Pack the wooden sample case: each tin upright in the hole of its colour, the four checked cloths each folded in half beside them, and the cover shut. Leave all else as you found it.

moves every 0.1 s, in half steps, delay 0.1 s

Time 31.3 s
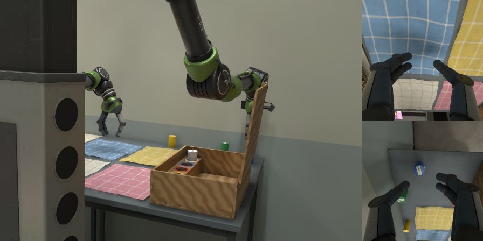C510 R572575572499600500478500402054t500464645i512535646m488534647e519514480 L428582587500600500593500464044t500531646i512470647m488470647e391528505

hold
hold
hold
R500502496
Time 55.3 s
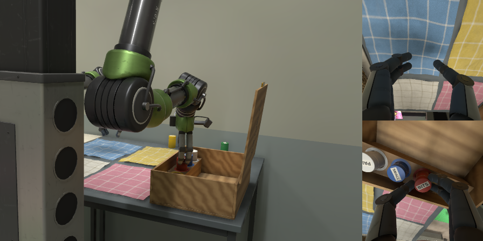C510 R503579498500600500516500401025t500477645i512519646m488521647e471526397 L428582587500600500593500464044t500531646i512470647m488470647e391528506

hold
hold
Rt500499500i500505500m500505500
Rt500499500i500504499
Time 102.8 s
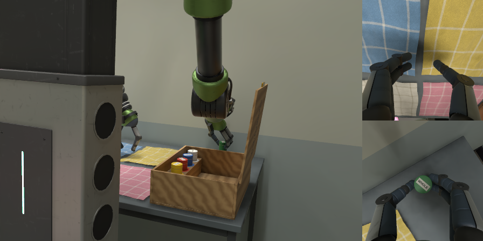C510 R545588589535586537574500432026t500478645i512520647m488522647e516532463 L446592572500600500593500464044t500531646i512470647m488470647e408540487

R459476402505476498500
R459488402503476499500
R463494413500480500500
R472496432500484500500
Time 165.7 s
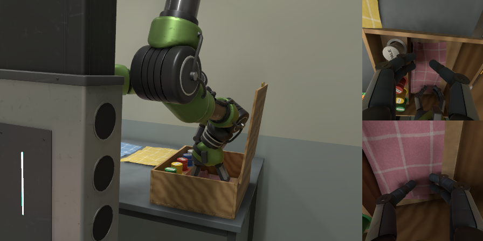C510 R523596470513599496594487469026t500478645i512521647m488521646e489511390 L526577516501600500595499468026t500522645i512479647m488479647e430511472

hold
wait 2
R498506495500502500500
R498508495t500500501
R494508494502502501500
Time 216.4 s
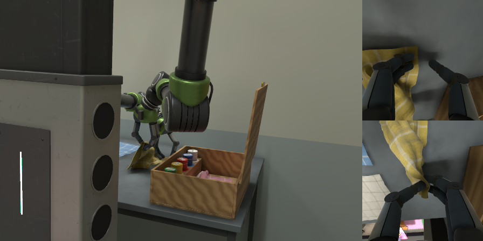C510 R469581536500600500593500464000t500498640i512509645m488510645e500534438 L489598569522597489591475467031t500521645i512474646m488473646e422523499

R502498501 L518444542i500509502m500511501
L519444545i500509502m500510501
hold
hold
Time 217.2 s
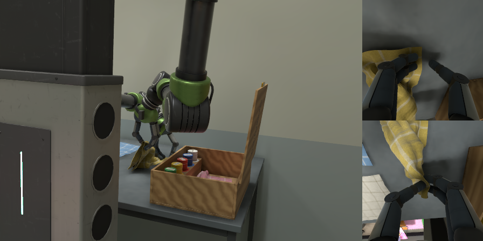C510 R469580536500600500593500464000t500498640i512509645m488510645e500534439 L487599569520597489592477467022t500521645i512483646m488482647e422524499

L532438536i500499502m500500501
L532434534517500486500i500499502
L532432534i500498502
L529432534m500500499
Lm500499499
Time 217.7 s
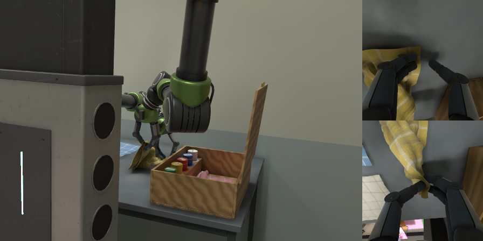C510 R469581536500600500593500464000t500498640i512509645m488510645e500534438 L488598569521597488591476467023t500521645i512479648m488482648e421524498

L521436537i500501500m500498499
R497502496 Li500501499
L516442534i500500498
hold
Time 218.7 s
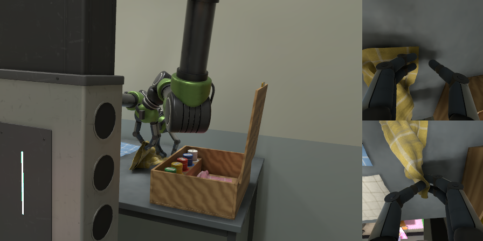C510 R469580536500600500593500464000t500498640i512509645m488510645e500534438 L489596569523597489591475467024t500521645i512480647m488480647e421524498

L517446532
hold
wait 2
R498506495 L517448532516500495500
R499512493 L515450531519500499500
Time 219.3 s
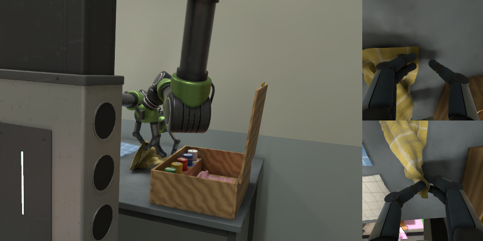C510 R469580536500600500593500464000t500498640i512509645m488510645e500534438 L489596569523597489591475467024t500521645i512480647m488480647e421524498

R501518489 L515450531521502503500
R501522487 L516452529522502505500
R501526487 L515454527521502507500
R501526487 L515456527521500507500
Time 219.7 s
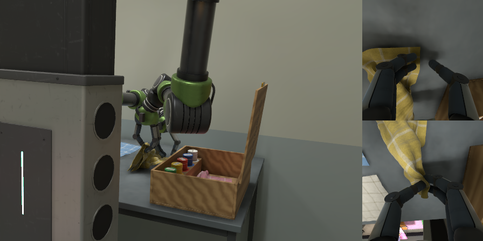C510 R470583535500600500593500464000t500498640i512509645m488510645e501534437 L488596569516598492592482465024t500521645i512480647m488480647e422524498

R503526486 L513456526523500508500
R503526486 L515458527523500508500
R502524488 L515462527521500507500
R500520488 L514464528519500503500
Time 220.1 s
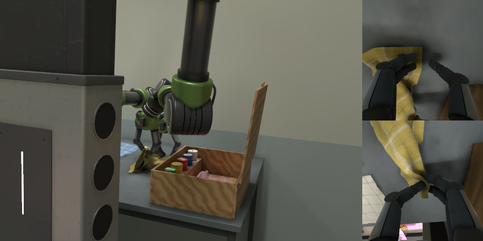C510 R470587533500600500593500464000t500498640i512509645m488510645e501535435 L488597570507600497593492464024t500521645i512480647m488480647e423525496

L515466527
L517466528
hold
hold
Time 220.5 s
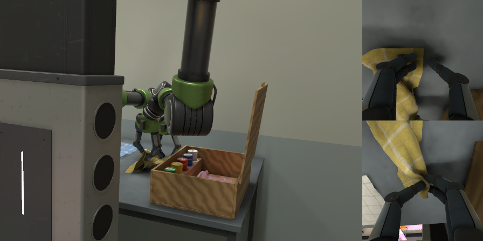C510 R470589532500600500593500464000t500498640i512509645m488510645e501535434 L487599570504600498593495464024t500521645i512480647m488480647e424524497

hold
hold
L522454526
R500504496 L526452523
R501504494 L531452522
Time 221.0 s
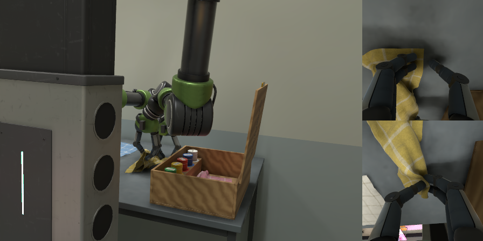C510 R470589532500600500593500464000t500498640i512509645m488510645e501535434 L488599570504600498593496464025t500521645i512479646m488480647e424524497

R502506492 L535452519
R502504492 L540452518
R502504492 L543452517i500504500
R505504491 L546452516i500506500
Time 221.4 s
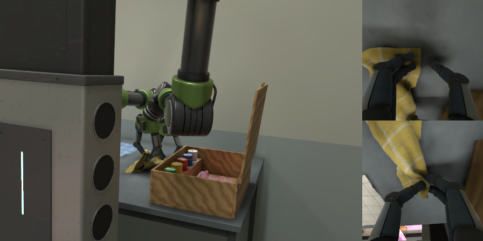C510 R471589532500600500593500464000t500498640i512509645m488510645e501535434 L490599568503600498593497464028t500521645i512473647m488480647e425524496

R505506491 L547454515i500510499
L544454515i500514499
R503504495 L543454517i500518498
R501504494 Li500522497
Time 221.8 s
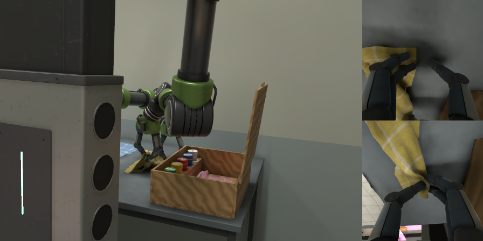C510 R471589531500600500593500464000t500498640i512509645m488510645e502535433 L492599567501600499593499464031t500521645i512465648m488480647e427524496

Li500526496
Li500530495
Li500532494
Li500535493
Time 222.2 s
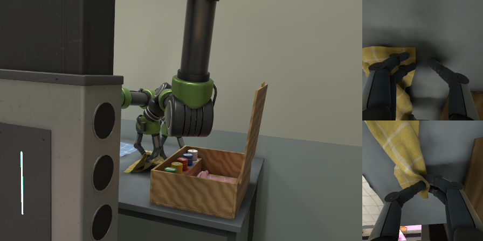C510 R471590531500600500593500464000t500498640i512509645m488510645e502535433 L492599567500600500593500464031t500521645i512466648m488480647e427524496

Li500537492
Li500539491
Li500540490
R504502497 Li500541489
L539452524i500541488
Li500540488
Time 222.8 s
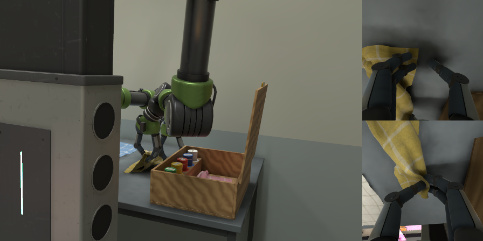C510 R471590531500600500593500464000t500498640i512509645m488510645e502535433 L491599567499600500593501464028t500521645i512472647m488480647e427524496

R504504497 Li500539488
Li500536488
Li500512495
Li500482507m500506501
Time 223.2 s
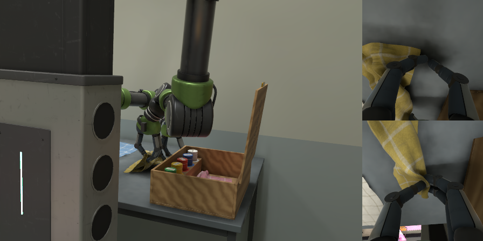C510 R472590530500600500593500464000t500498640i512509645m488510645e502535432 L493600565500600498593499464013t500521645i512508637m488473646e427524496

Li500473509m500509500
L529452534i500477507m500512500
L530452533514502483500i500487503m500513499
L529452530513502480500m500514499
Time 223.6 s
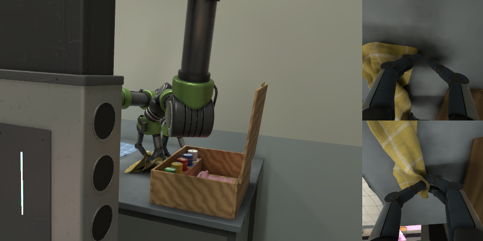C510 R472590530500600500593500464000t500498640i512509645m488510645e502535432 L493599565502600497593498464026t500521645i512484645m488473647e427524496

L534452526512502479500i500497501m500515499
R500502496 L536452522512500479500m500515498
R502502492 L534450517510500483500m500506499
R502502488 L533450514m500496500
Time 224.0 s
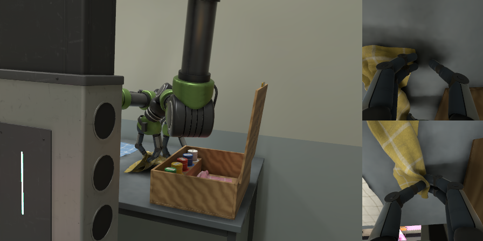C510 R473590531500600500593500464000t500498640i512509645m488510645e502535432 L496599565507600497593492464020t500521645i512480647m488487646e427524495

R502504488 L537450516m500493501
R501504489 L540450518i500501500m500493501
R503504490 L543450522m500496500
R503504490 L546448521516500488500
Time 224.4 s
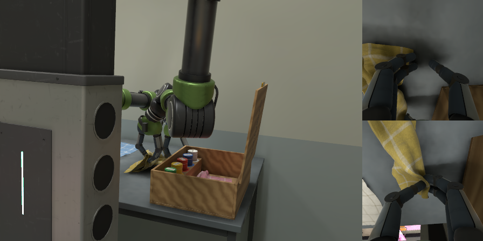C510 R473590529500600500593500464000t500498640i512509645m488510645e502535431 L497599564508600496593491464025t500521645i512476647m488481647e427524495

R503504490 L546448521i500506499
R502504492 L543448522i500509499
R502504492 L539450524i500513499
Li500515498
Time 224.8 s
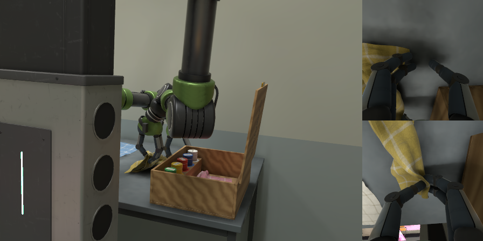C510 R473590528500600500593500464000t500498640i512509645m488510645e502536430 L499599563507600497593492464029t500521645i512470647m488480646e428524495

L536450527512502486500i500518498
R501504498 Li500520497
Li500521497
L536448527i500523496
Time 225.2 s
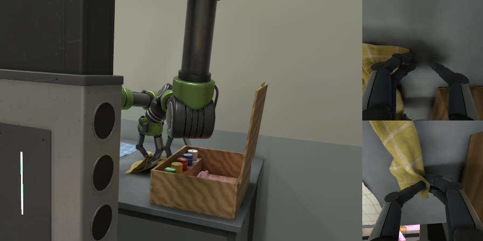C510 R474590528500600500593500464000t500498640i512509645m488510645e502536430 L499599563506600497593493464029t500521645i512471647m488480646e429524495

Li500524496
Li500526496
L536446527t500506500i500520497m500494500
L532440525512500486500t500515500i500509498m500485500
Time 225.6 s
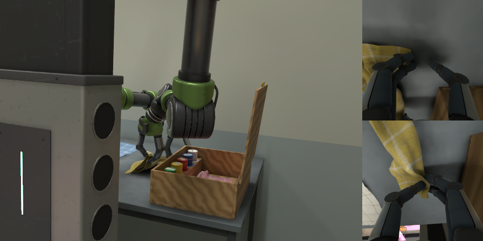C510 R474590528500600500593500464000t500498640i512509645m488510645e502536430 L499599562506600497593494464029t500522645i512475647m488479646e429524495

L526434523511500488500t500522500i500497500m500478500
L512422527513500493500t500517500i500490501
L490418526513500498500i500482501
L473422524511500501500i500484500
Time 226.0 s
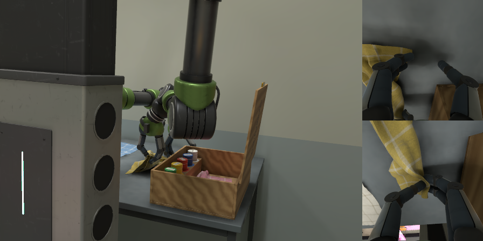C510 R475590528500600500593500464000t500498640i512509645m488510645e503536429 L499595562505600497593494464062t500543646i512469647m488459647e428525493

L465424526511500501500i500488500
L462430527512500502500
L459438528511500504500
L455448528
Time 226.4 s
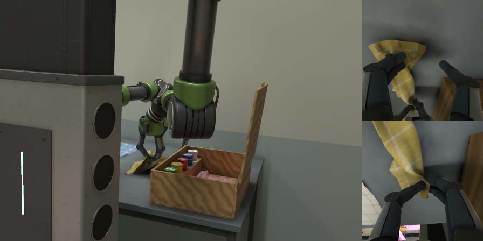C510 R474590528500600500593500464000t500498640i512509645m488510645e502536430 L491588565501600499593499464069t500544645i512458647m488457646e424527492

L453454527
L449462526
L445466525
L444470526505500498500
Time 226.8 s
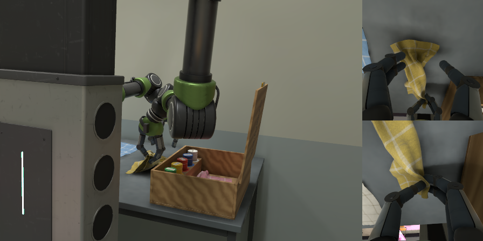C510 R474590528500600500593500464000t500498640i512509645m488510645e502536430 L481584568500600500593500464069t500544645i512458647m488457646e421528491

L445472525
L455474523
L464478519
L479480513
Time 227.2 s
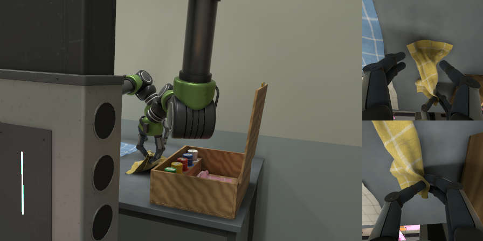C510 R474590528500600500593500464000t500498640i512509645m488510645e502536430 L473582571500600500593500464069t500544645i512458647m488457646e418528492

hold
hold
hold
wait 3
L505488503
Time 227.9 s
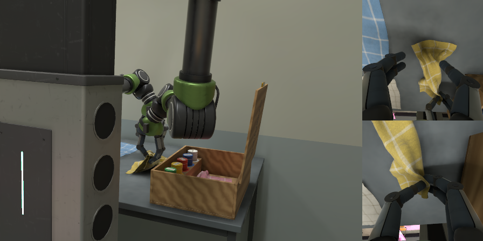C510 R474590528500600500593500464000t500498640i512509645m488510645e502536430 L471582572500600500593501464069t500544645i512458647m488457646e417528492

hold
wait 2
L507488504t500496500i500504500m500504500
L513490505t500488500i500512500m500512500
L521494503t500488500m500512500
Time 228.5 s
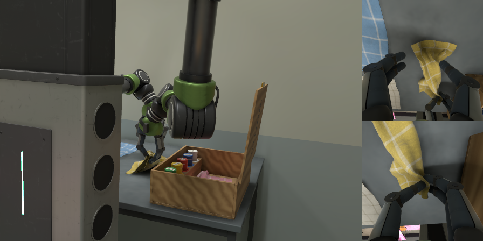C510 R474590528500600500593500464000t500498640i512509645m488510645e502536430 L472582571500600500593501464066t500542646i512459647m488459646e417528492

L528496504t500488500i500512500m500512500
L530496503t500497500i500503500m500502500
L532496504506500497500t500489497i500509498m500508498
L535494503t500498500i500502500m500502500
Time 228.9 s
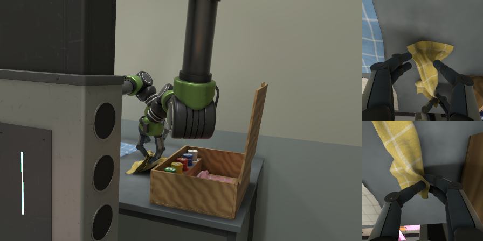C510 R474590528500600500593500464000t500498640i512509645m488510645e502536430 L475584571499600500593501464043t500530646i512471647m488470647e419528492

L537494504t500490498i500508498m500508499
L536492506t500501501i500501500m500501501
L536492506t500495499i500505499m500504499
L535492508507500495500t500503501i500498501m500499501
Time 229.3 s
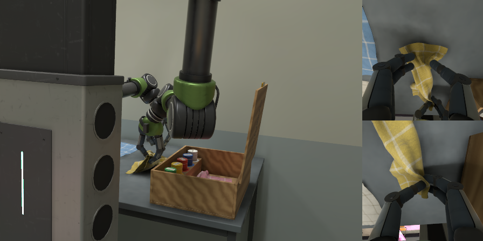C510 R474590528500600500593500464000t500498640i512509645m488510645e502536430 L480586570499600500593501464030t500524644i512477646m488476646e421527493

L532492509
L531494510
L528494511510500494500
L524492514
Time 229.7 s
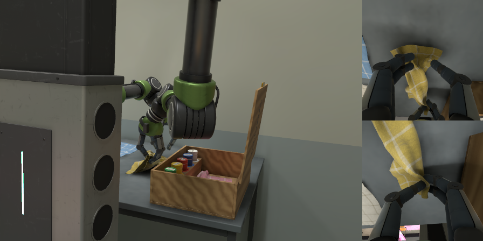C510 R474590528500600500593500464000t500498640i512509645m488510645e502536430 L484590570499600500593501464033t500525645i512475647m488475647e423526494

L520486513
L516480516
hold
hold
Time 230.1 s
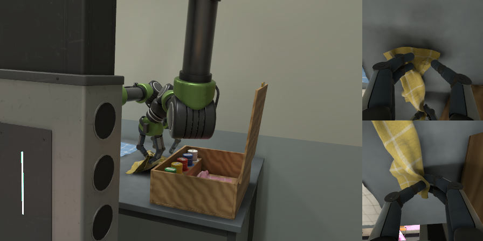C510 R474590528500600500593500464000t500498640i512509645m488510645e502536430 L486593569499600500593501464034t500526645i512475647m488475647e424526495

hold
hold
Lt500504500i500497500m500497500
L513470518
L513474518t500503500
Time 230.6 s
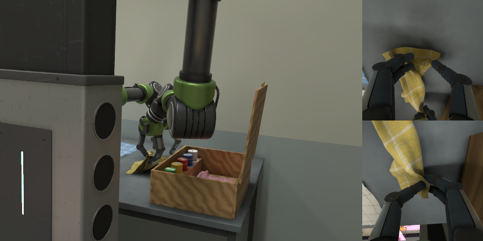C510 R474590528500600500593500464000t500498640i512509645m488510645e502536430 L486593569499600500593501464038t500528645i512473647m488473647e424525495

L514476519511500492500
L513478521
L513478521
L513476521
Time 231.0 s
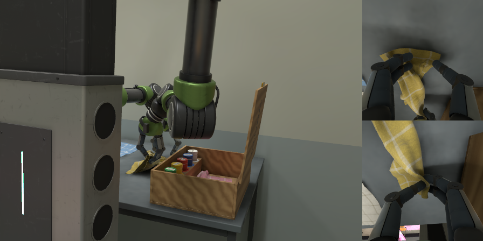C510 R474590528500600500593500464000t500498640i512509645m488510645e502536430 L486595569500600500593500464040t500529645i512472647m488472647e424525495

L515472522
L515468522513500493500
hold
L515460522
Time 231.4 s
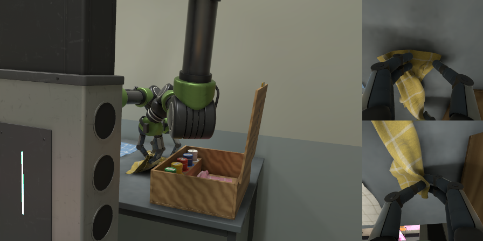C510 R474590528500600500593500464000t500498640i512509645m488510645e502536430 L486597569500600500593500464040t500529645i512472647m488472647e424525495

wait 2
L512462523
hold
L511466525
L511466525
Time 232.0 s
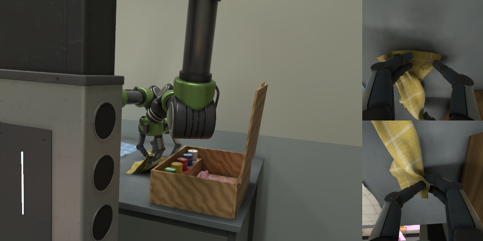C510 R474590528500600500593500464000t500498640i512509645m488510645e502536430 L486597570500600500593501464040t500529645i512472647m488472647e424525495

L511468525
L513468526
L515468527
L517466528
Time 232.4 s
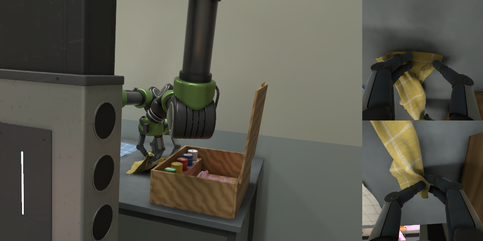C510 R474590528500600500593500464000t500498640i512509645m488510645e502536430 L485599570499600500593501464040t500529645i512472647m488472647e424525496

L517464528
L517464528
hold
hold
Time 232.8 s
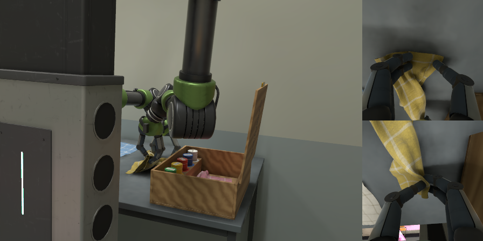C510 R474590528500600500593500464000t500498640i512509645m488510645e502536430 L485600570499600500593501464040t500529645i512472646m488472647e424524496

Lm500501500
Lt500497500i500502500m500503500
Lt500493499i500505499m500506499
Lt500492499i500506500m500507499
Lt500486496i500511498m500511497
Lt500479493i500517496m500518495
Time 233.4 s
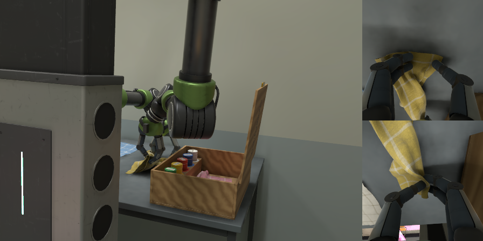C510 R474590528500600500593500464000t500498640i512509645m488510645e502536430 L485600570499600500593501464035t500525644i512474645m488474646e424524497

Lt500480492i500519495m500520494
Lt500486495i500520496m500515496
Lt500492498i500520496m500510498
Lt500495499i500519496m500507499
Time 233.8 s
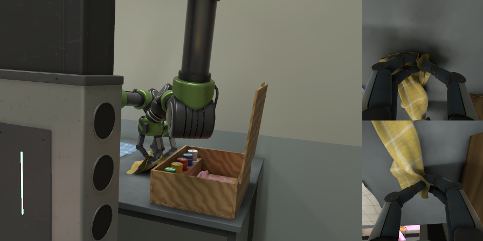C510 R474590528500600500593500464000t500498640i512509645m488510645e502536430 L484601570498600500593502464002t500505637i512480643m488491641e424525496

Lt500494498i500518496m500508498
Lt500493498i500516497m500509497
Li500513498m500510497
Lt500492497i500512497m500511497
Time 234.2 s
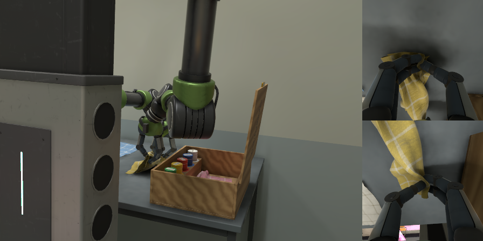C510 R474590528500600500593500464000t500498640i512509645m488510645e502536430 L484601570498600499593502464000t500504638i512490642m488491643e424525496

Lt500492496i500513497m500512496
L527456529t500491496i500513496m500513496
hold
L528452527515502490500i500513496m500513495
L528448524t500490495i500514496
L527442522i500514495m500514495
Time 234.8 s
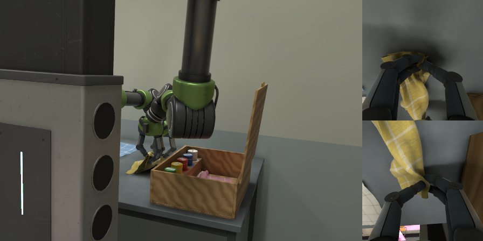C510 R474590528500600500593500464000t500498640i512509645m488510645e502536430 L485600569498600500593501464000t500504640i512491644m488492644e424525496

L523434520512500491500t500489494m500514494
L518430517t500488494i500514494m500514494
L516430516
L516430516510500494500
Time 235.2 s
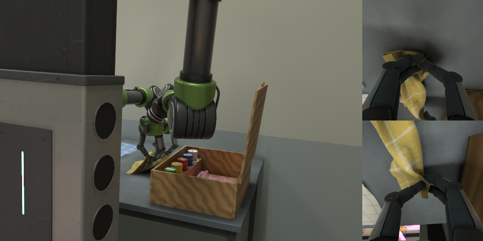C510 R474590528500600500593500464000t500498640i512509645m488510645e503536430 L486596569499600500593501464000t500504640i512493644m488492644e424526494

L517434514508500493500m500514494
L518436512t500487493
L520438509
L522440505m500515493
